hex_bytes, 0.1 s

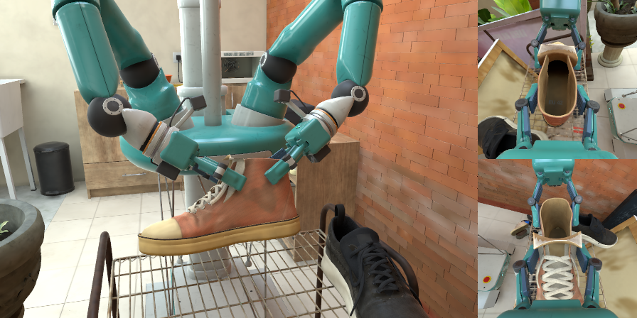R -14 225 631, 84 53 7, 28 -32 -91, 65. L 47 221 652, -73 54 -42, -29 31 91, 61. Camera 1057, 0 28 96, 100 1 0

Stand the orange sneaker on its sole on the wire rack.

79682A81E88B81C8AF6BD7CB7CF84F7787DD74F775
